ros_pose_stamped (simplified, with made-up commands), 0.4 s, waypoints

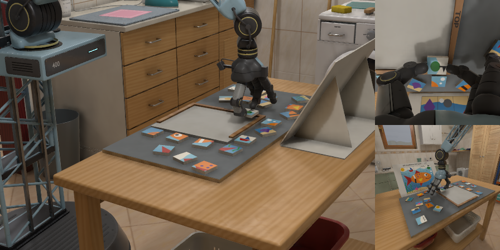R 757 128 47, 0 4 -100, 13 99 4, 39, tips 0 -33 158, 30 114 166, 0 30 160, -30 114 166. Camera 1407 -1544 667, -43 83 -35, 89 45 -3
pose: {position: {x: 0.7568, y: 0.1276, z: 0.0469}, orientation: {x: -0.064, y: -0.998, z: -0.021, w: 0.001}}
gripper: {position: 0.0393}
thumb: {thumb_x: 0.0000, thumb_y: -0.0330, thumb_z: 0.1582}
index: {index_x: 0.0303, index_y: 0.1139, index_z: 0.1657}
middle: {middle_x: 0.0000, middle_y: 0.0297, middle_z: 0.1602}
ring: {ring_x: -0.0303, ring_y: 0.1139, ring_z: 0.1657}

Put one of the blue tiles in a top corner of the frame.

pose: {position: {x: 0.7559, y: 0.1293, z: 0.0369}, orientation: {x: -0.068, y: -0.997, z: -0.023, w: 0.002}}
gripper: {position: 0.0355}
thumb: {thumb_x: 0.0000, thumb_y: -0.0320, thumb_z: 0.1576}
index: {index_x: 0.0303, index_y: 0.1144, index_z: 0.1653}
middle: {middle_x: 0.0000, middle_y: 0.0268, middle_z: 0.1594}
ring: {ring_x: -0.0303, ring_y: 0.1144, ring_z: 0.1653}
